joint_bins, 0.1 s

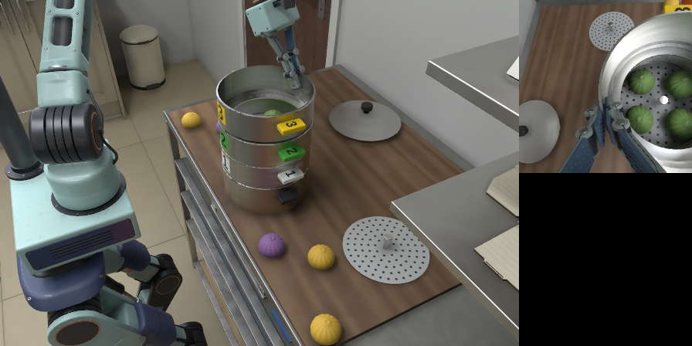R joints -73 49 -88 97 25 65 56, 529 15 275, 17 -47 -87, -94 -34 0, 3. Torso joints 346. Base. Camera 71 -755 789, 32 68 -67, 90 -43 -1

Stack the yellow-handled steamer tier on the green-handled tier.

129 128 129 128 128 128 128 0 128 128 128 128
